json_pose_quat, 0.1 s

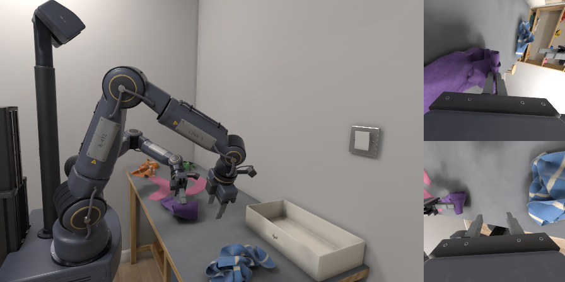R 437 -256 911, 0 42 -91, 0 -91 -42, 53. L 426 -3 829, -12 -83 -55, -7 -54 84, 5. Base. Camera 94 -906 1231, 44 89 -14, 90 -44 4
{"right": {"position": [0.437, -0.256, 0.911], "rotation": [0.213, -0.977, -0.001, -0.002], "gripper": 0.053}, "left": {"position": [0.426, -0.003, 0.829], "rotation": [0.475, 0.877, -0.060, -0.034], "gripper": 0.005}, "base": [0.000, 0.000, 0.000]}

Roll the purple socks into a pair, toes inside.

{"left": {"position": [0.426, 0.000, 0.819], "rotation": [0.483, 0.873, -0.059, -0.036], "gripper": 0.000}}
